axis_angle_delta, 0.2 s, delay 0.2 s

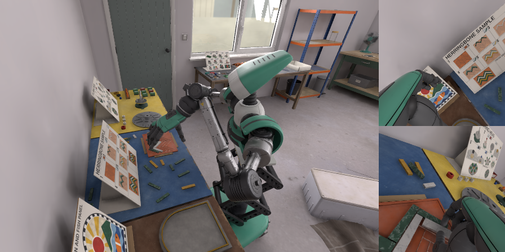R 601 -252 16, 18 6 -98, 90 -42 14, 4, tips 18 33 107, 18 58 108, 6 45 63, -10 43 56, -22 41 51. L 445 318 404, 0 0 -100, -98 -19 0, 96, tips 15 12 123, 21 -106 124, 4 -106 125, -13 -107 122, -28 -104 102. Base. Camera 383 881 837, -2 -84 -55, -100 1 3

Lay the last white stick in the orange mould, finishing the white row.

right position: 0.3 0.1 -0.7; rotation: 0.86 -0.48 0.18 0.3; gripper: 0.0; thumb: 0.0 0.4 -0.3; index: 0.1 -0.6 -0.3; middle: 0.0 0.0 0.1; ring: 0.0 -0.1 0.0; little: 0.1 -0.1 0.1
left position: 0.0 0.0 0.0
base: 0.0 0.0 0.0
